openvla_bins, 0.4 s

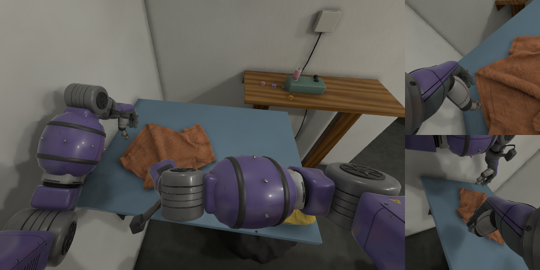R -101 149 484, -3 64 77, -49 -68 54, 0, tips 14 44 123, 22 52 126, 4 50 125, -13 51 122. L -255 -17 631, -6 71 70, -12 69 -71, 43, tips 15 -18 124, 21 -75 125, 4 -76 125, -12 -76 122. Base. Head 8 48. Camera 545, 0 -67 -74

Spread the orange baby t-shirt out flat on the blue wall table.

134 144 128 128 142 144 0 128 128 128 128 128 128 128 128 128 128 128 128 124 148 114 131 124 129 113 128 128 128 128 128 128 128 128 128 128 128 128 128 128 128 128 128
